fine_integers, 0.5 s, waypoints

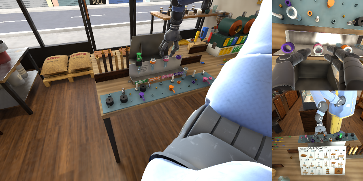R 559 -830 972, 6 4 -100, 42 91 6, 46, tips 0 -33 176, 15 38 179, -15 33 178. Base. Camera 114 -69 1373, 54 -52 -66, -70 -71 0
55934,-82955,97196,6619,30241,854,4605,0,-3279,17631,1517,3841,17886,-1517,3310,17811,0,0,0

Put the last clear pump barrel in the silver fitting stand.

50908,-84195,100388,6645,30340,756,3989,0,-3180,17629,1517,3117,17823,-1517,3119,17812,1,8,0
